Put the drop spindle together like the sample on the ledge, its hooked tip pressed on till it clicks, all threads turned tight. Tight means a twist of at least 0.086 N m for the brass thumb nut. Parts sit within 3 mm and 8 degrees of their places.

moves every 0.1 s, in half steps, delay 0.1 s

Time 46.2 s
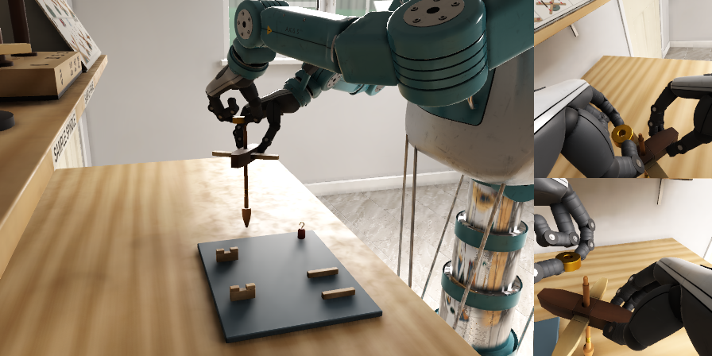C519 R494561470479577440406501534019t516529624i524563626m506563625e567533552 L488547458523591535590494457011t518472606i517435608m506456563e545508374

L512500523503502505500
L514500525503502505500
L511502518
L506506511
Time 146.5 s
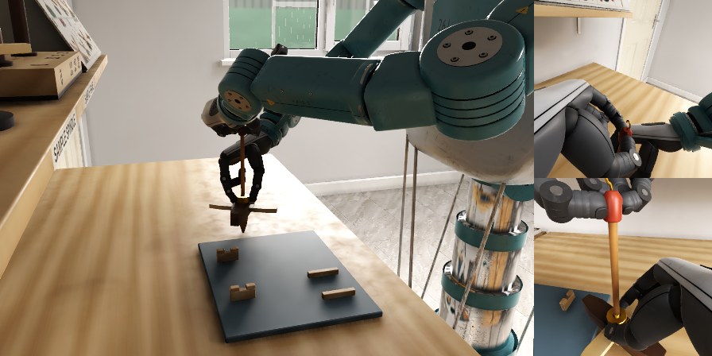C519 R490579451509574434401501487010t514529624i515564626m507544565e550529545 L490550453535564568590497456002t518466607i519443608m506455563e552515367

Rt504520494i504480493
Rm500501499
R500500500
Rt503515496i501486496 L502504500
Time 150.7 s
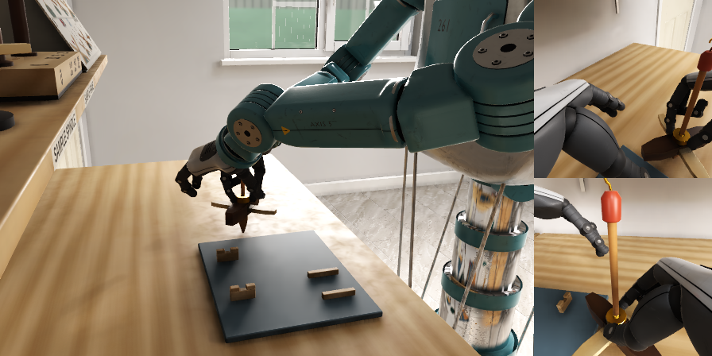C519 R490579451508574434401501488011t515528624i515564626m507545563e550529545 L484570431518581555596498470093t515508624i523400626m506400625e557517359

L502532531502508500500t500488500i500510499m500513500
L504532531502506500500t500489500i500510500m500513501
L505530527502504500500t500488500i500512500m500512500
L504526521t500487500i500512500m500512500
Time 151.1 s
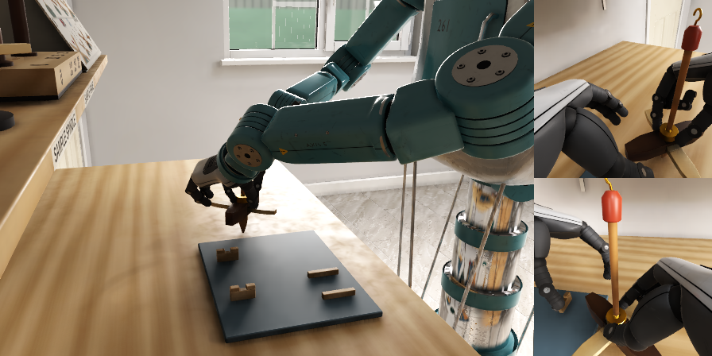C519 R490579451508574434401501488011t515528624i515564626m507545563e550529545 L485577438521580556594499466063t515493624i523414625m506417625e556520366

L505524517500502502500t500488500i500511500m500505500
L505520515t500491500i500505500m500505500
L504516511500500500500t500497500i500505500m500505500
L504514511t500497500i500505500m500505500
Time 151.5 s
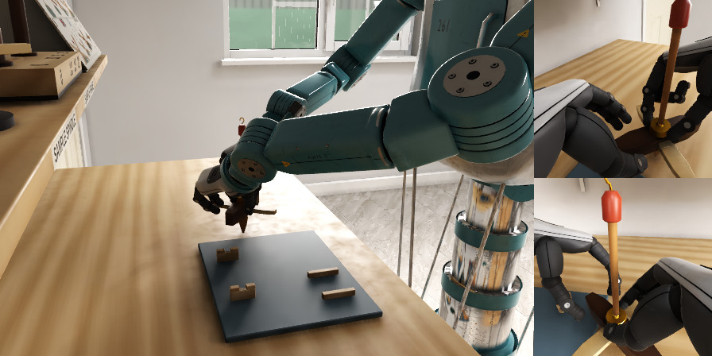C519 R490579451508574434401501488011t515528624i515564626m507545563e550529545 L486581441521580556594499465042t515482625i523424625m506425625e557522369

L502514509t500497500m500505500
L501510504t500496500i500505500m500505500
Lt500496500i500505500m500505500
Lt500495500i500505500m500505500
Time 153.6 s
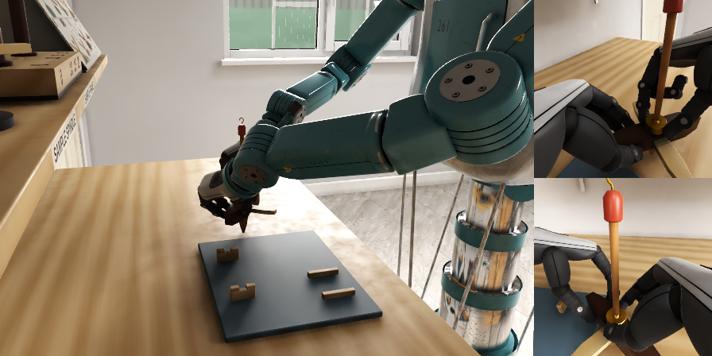C519 R490579451508574434401501488011t515529624i515564626m507545563e550529545 L486583442521580556594499465020t516472624i524437626m507437625e557523371

R502502498500518500500 L504500499500492500500
R502500498500522498500t500514496i502487496 L506500499500492500500
R502500500500522498500t502516496i502485495 L504500499500492500500
R500502500500522500500t503519495i503482494 L504500499500490500500
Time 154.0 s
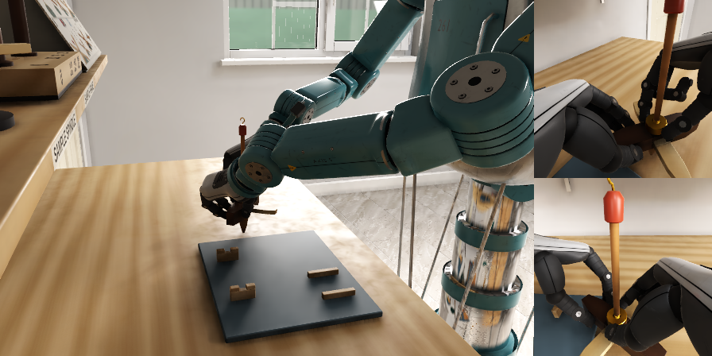C519 R490579451500574433400502503011t513529624i515564626m507545563e557535542 L486583442518580557596500471020t515472624i524437626m507437625e558523368

R502502500500522500500t504520494i503481493e529524477 L504500499500490500500t503475491i498513495e503498484
R502502500500522500500t504521494i503480493 L505502497500490500500
R500500500502524500500t504521493 L505502497500492500500
R502500500502524498500t504523492i503478491 L505500497500492500500
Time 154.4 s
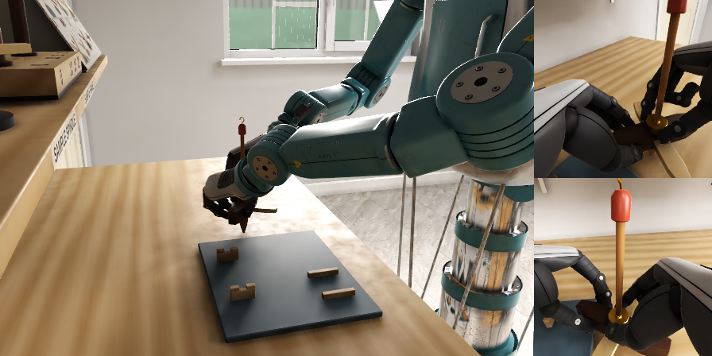C519 R490579451489574434402502519009t513529624i516563625m507545563e564540537 L487583442513580558597500478020t516471624i524436625m507437626e559523366

R502500500500522498500t505525491i503477491 L505500497500490500500
R502500502500522500500 L505502497500490500500
R502500500500522500500 L505502497500490500500
R500502500500514500500
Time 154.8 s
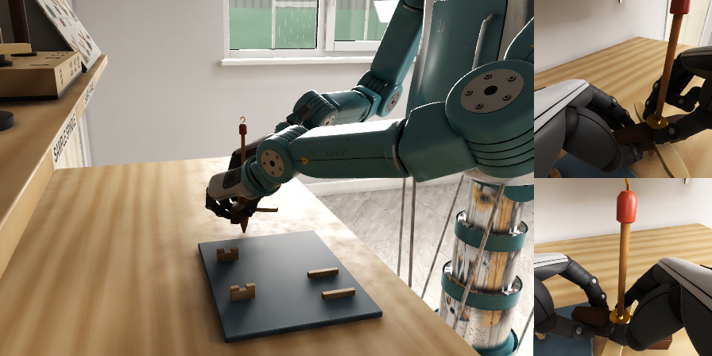C519 R490579451479574437406503534009t513530624i515563625m507545563e569544530 L488583442509580559599500484020t516471624i524436625m507436626e562525365

hold
hold
Lt503477492
hold
Rt507525491
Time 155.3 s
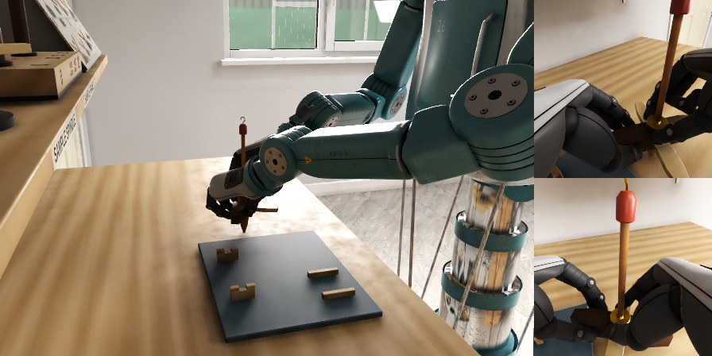C519 R490579451478574437407503536009t513530624i515563625m507545563e570544529 L488583442509580559599500485020t515471624i524436625m507436626e562526365

hold
Rt504514496i502487496
Rt500501500i500499500
Rt500499500i500501500
R500500502t500499500i500501500
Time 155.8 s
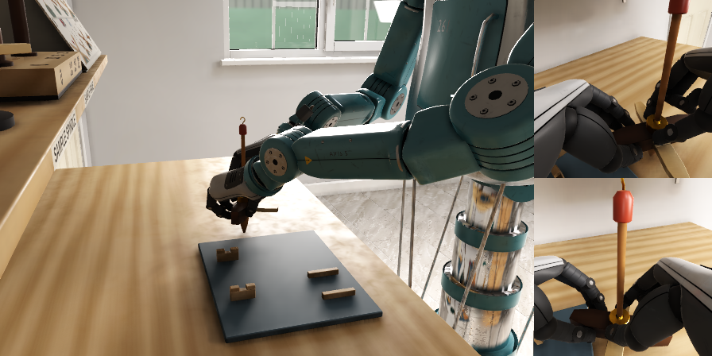C519 R490579451478574437407503536012t513528624i515564626m507545563e570544529 L488583442509580559599500485020t516471624i524436625m507436626e562526365

Rt500499500i500502500
Rt499499500i500502500
Rt500495500i500506500m500500502
Rt502495500m500498507
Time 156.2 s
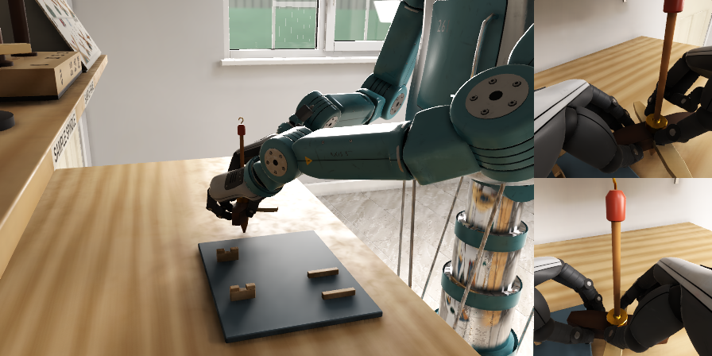C519 R490579451478575437407503537016t513525625i515567626m507545563e570544530 L488583442509580559599500485020t516472624i524437625m507437626e562526365

Rm500499509
Rt502499500m500499507
Rm499500505
Rt500501500
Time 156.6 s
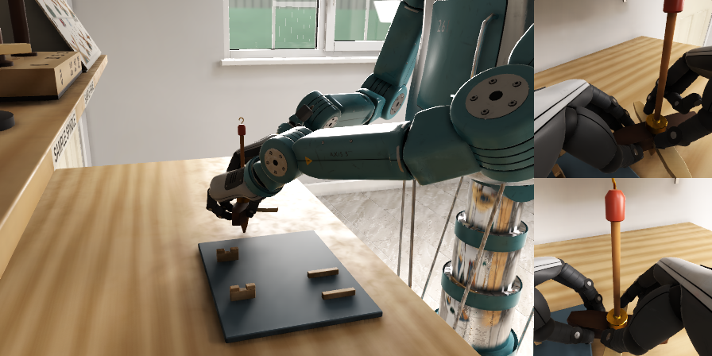C519 R490579451478575437407503536021t515522624i515571626m507543572e570544529 L488583442509580559599500485020t516472624i524437625m507437626e562526365

R500500500498494502500
R500502500495482503500
R499502504493476503500
R497500506496476501500
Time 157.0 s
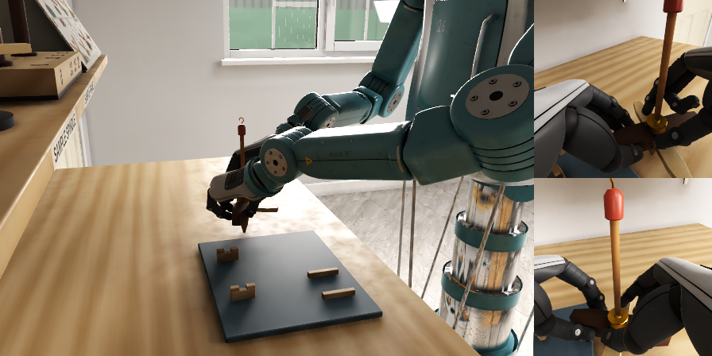C519 R490579451483572433404502526020t515522625i515571626m506543574e568542534 L488583442509580559599500485020t516472624i524437625m507437626e562526365

R497498504498478502500e467474536
R498500502500478502500
R498500502500478502500
R498500502500480500500
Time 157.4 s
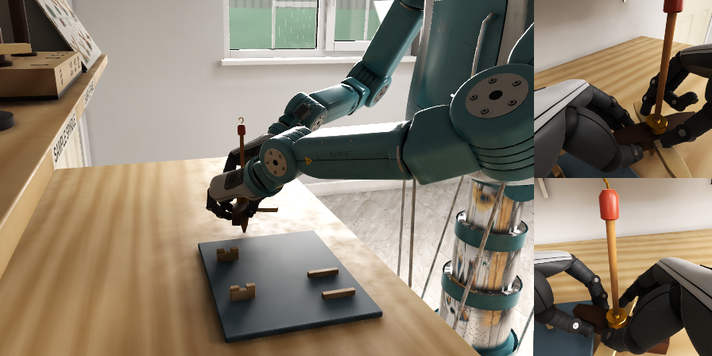C519 R490579452494572431401501510020t515522625i515571626m506543574e561537541 L488583442509580559599500485020t516472624i524437625m507437626e562526365

R498500502500480500500
R498500502500478502500
R498500502500478502500
R498500500500480502500
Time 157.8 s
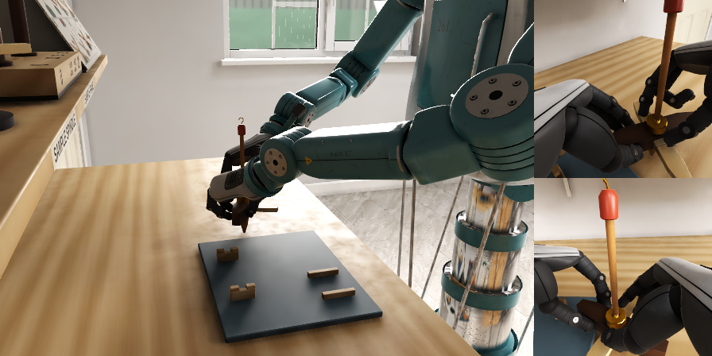C519 R490579452504572430400500494020t515522625i515571626m506543574e554531545 L488583442509580559599500485020t516472624i524437625m507437626e562526365

R496500499500480502500 Li498513496m499514494
R496500499500478500500
R498500500500476500500
R498500498500472502500
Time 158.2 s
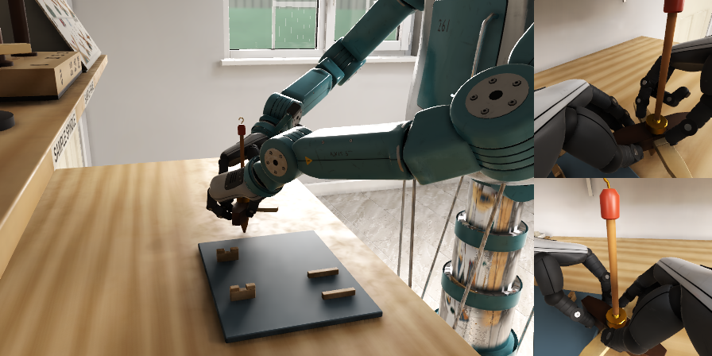C519 R490579452514572432402499478020t515522625i515571626m506543574e545523548 L488583442509581559599500485020t516472624i524437625m507437626e562526365

R496500499500476502500
R495498505
R500500502500496500500
hold
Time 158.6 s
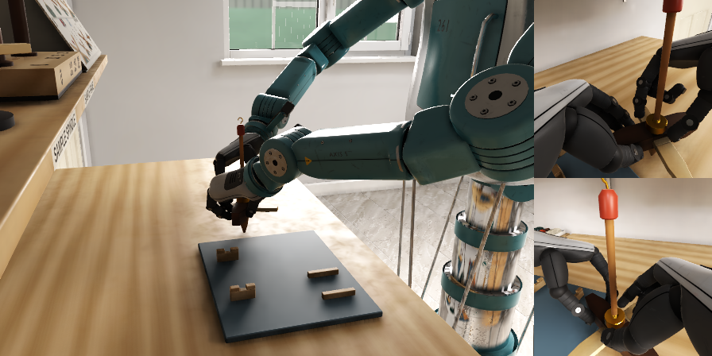C519 R489579452521572434405498468020t515522625i515571626m506543574e537516548 L488583442509580559599500485020t516472624i524437625m507437626e562526365

hold
hold
hold
R500498500503500496500
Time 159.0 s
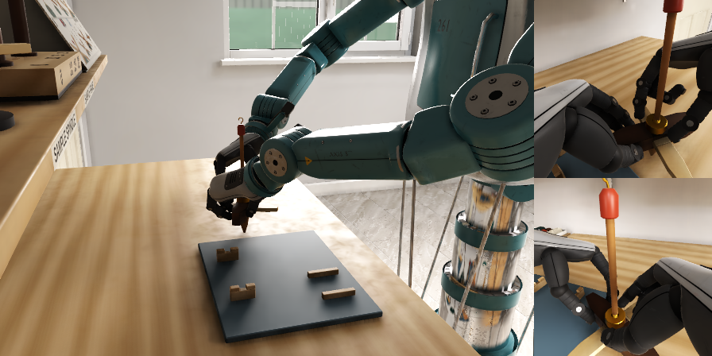C519 R489580452521572434405498468020t515522625i515571626m506543574e537515548 L488583442509580559599500485020t516472624i524437625m507437626e562526365

R500500498507500495500t500503500i500496500
Rt500506500i500494500
Ri500494500
Rt500501500i500494500
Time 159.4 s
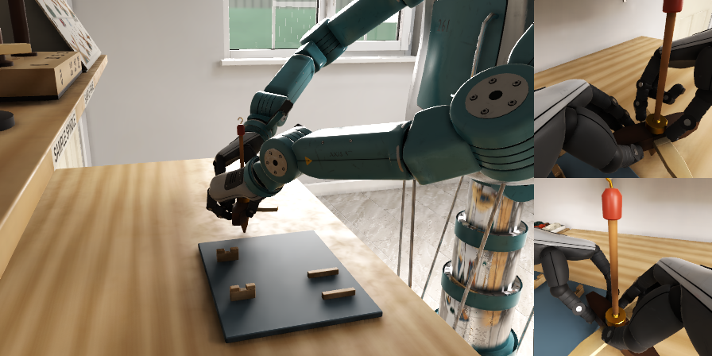C519 R490580452523573436405501468014t515526625i516567626m506543574e536515547 L488583442509580559599500485020t516472624i524437625m507437626e562526365

Rt500499500
R500500500t500508498i500493498m500501500
Rm500501498
R502500498500508500500t500510498i501493498m500500497
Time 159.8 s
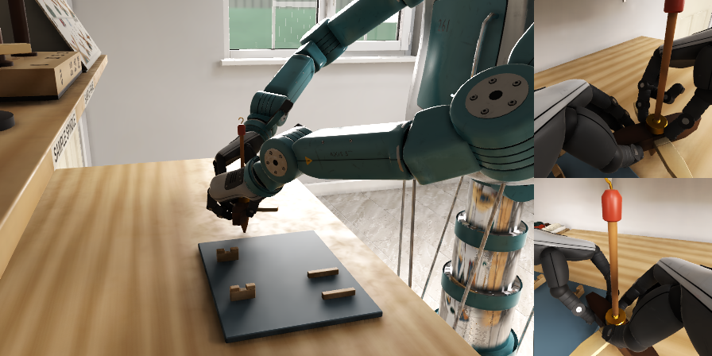C519 R489579452523573436405501468011t515527624i515564625m506544573e536515547 L488583442509580559599500485020t516472624i524437625m507437626e562526365

R504500499500518498500t500509498i501492498m500500497
R504500501500526498500t501510498i502491498m500500497
R504500501500528500500t501510498i501489497m500500497
R502502500500528500500t502511498m500500497
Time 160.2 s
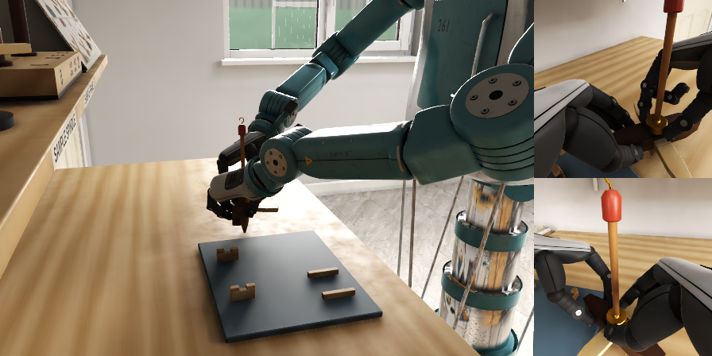C519 R490579452513573433401502484010t514529624i516564626m506544569e546525547 L488583442509580559599500485020t516472624i524437625m507437626e562526365

R502502500500528498500t502512497i501488496
R502502502502528498500t503514497i502487496m500500498
R502502500502526500500t503515496i502486496e536530482
R502502498500522500500t504516495i502485495
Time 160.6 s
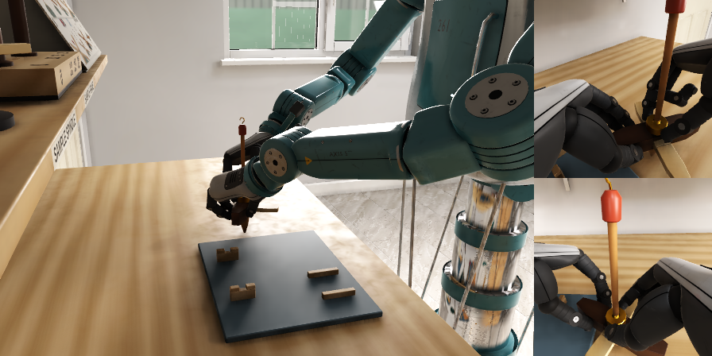C519 R490579452500574432400503503010t513529624i515563625m506544567e555533544 L488583442509580559599500485020t516472624i524437625m507437626e562526365

R502502500500518500500t504517495
R500502500502512500500t506518495i503483494
Rt506519495i503482494
Rt506520494 Lt504476492m498514493
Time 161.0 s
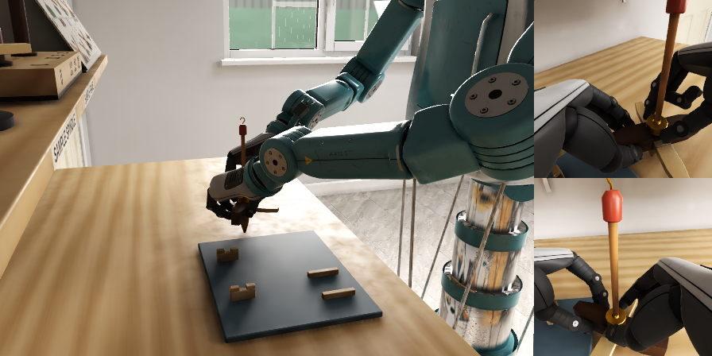C519 R490579452494574433401503512010t513529624i516563626m506544566e559536541 L488583442509580559599500485020t515472624i524437625m507437626e562526365

R498502500500500500500t506521494i502481493
Rt507522493i503480492
hold
R500502500500502500500t507524492i503478491
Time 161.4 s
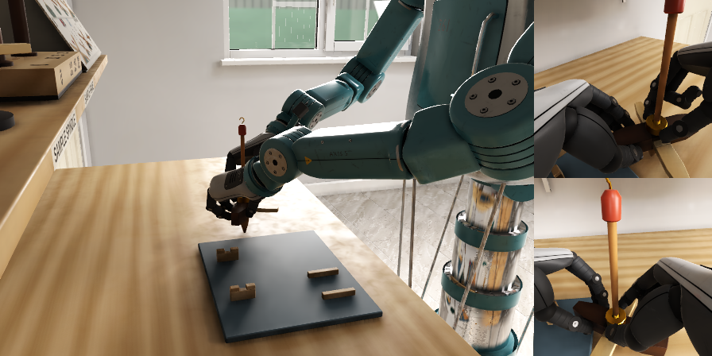C519 R490579452494574433401503512009t513529624i517563625m506544566e559536541 L488583442509580559599500485020t515472624i524437626m506437625e562526365

R500500498500510500500t507525492i502477491m500501499
R502500498500520500500t507526491i503476490
R502500498500524500500t507527490
R502500498500524500500t508528490i503475489
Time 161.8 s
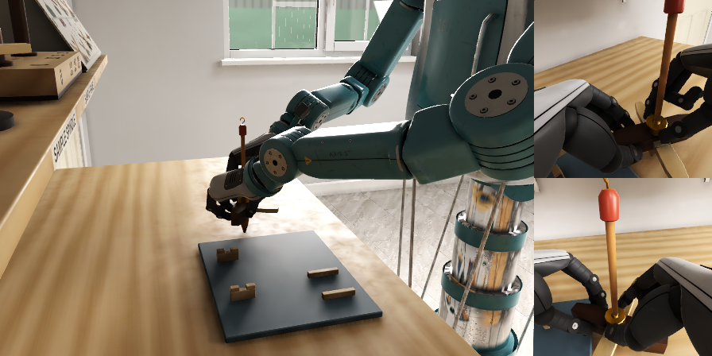C519 R490580452487574434403504523009t514530624i521563626m506545565e563539538 L488583441509580559599500485020t515472624i524437625m506437625e562526365

R500498498500520500500t507528490i499473488m500500499
R500500498502516500500t509528489i501472487
R500502498500510500500t509530488
hold
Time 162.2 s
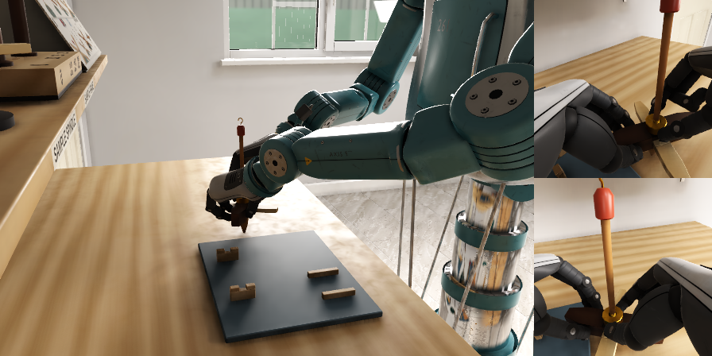C519 R490580452480574436406504534009t515530624i515562625m506545565e567542534 L488583441509581559599500485020t515472624i523437626m506437625e562526365

Rt507532487i506472487m500500499
hold
Rt505525491i504477491
Rt502509498i501492498
Rt500499500i500501500m500500501
Rt500499500i500501500
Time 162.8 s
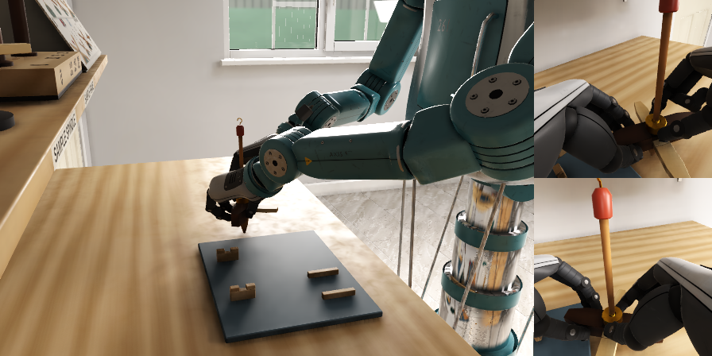C519 R490579452480574436406504534010t515529624i515563625m506545564e567542533 L488583441509581559599500485020t516472624i523437626m506437625e562526365

Rt501499500i500501500
Rt501498500i500502500
Rt501495500i500505500m500500501
Rt500492500i500509500m500499505
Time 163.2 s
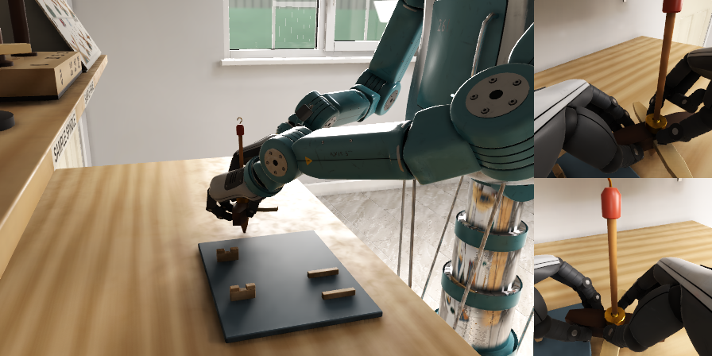C519 R490580452480574436406504534014t515526624i515566625m506545565e567542533 L488583441509580559599500485019t517472624i523437626m506437625e562526365

Rt500495500m500500504
Ri500504500m500500506
Rm500500505
Ri500499500m500499505 Lt501476492
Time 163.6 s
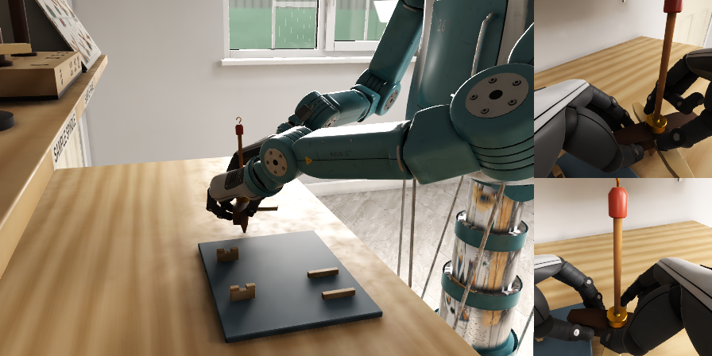C519 R490580452480574436406504534024t515520624i515574625m506544571e567542533 L488583442509580559599500485019t517472624i523437626m506438625e562526365

R502496502t500499500i500501500m500500502
R505482515m500500501
R508466532502498500500
R502454553506492499500
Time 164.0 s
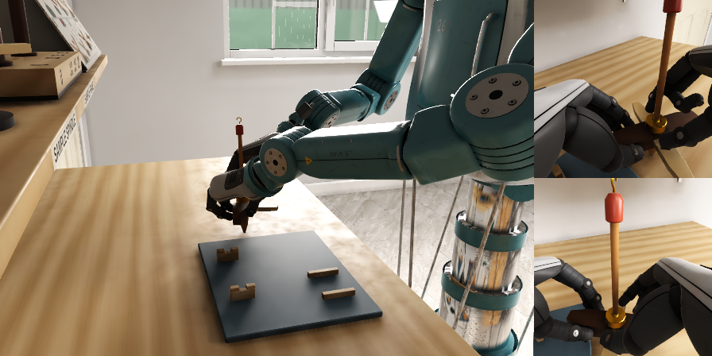C519 R491577454480574436406504534025t515520624i515575626m506544574e567541537 L488583441509580559599500485019t517472624i523437626m506438625e562526365

R491450570510484500500i500499500e468448583 L500500500498500502500
R479450579514476501500 L504498503497500507500
R472452584518472499500 L509496506493500515500
R471454588520470500500 L515496507490500522500
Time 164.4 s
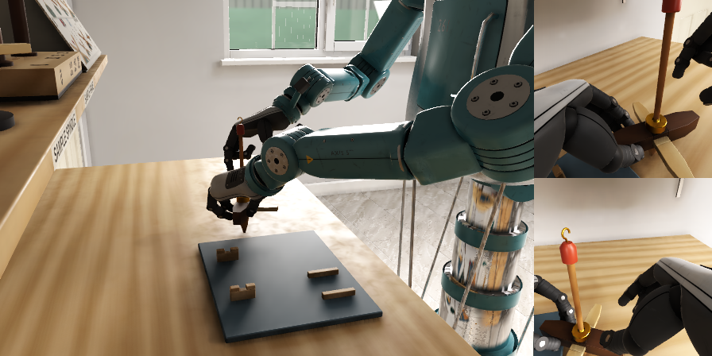C519 R488567469488580441402501521024t515520624i515574626m506544574e560527555 L488583442506582557599503485019t517472624i523437626m506438625e564527365

R471454588520468500500 L519496508487500528500
R470456584520470500500 L520496510486500532500
R473460576518472499500 L520496510485500534500t500476492m500512494
R479470559515478499500 L520498510485500534500
